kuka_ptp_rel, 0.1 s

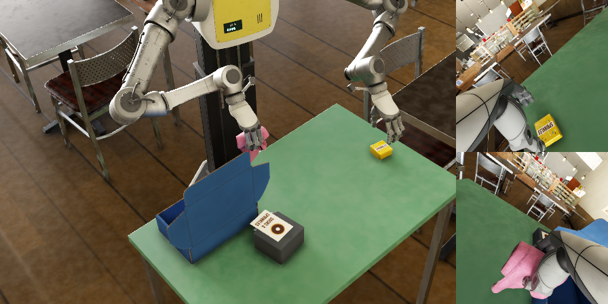R joints 47 54 -86 144 11 -91 98, 450 -137 176, 0 0 -100, 100 7 0, 28, tips 15 28 134, 25 73 135, 7 71 136, -11 67 132. L joints 23 63 -55 120 17 -65 76, 560 315 108, 0 0 -100, -100 -10 0, 80, tips 11 -3 134, 25 -99 136, 7 -99 136, -11 -99 132. Torso joints 841. Base. Camera 1817 -717 1536, -68 25 -69, 40 91 -8

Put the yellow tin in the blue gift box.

R: GRIP(26.7)
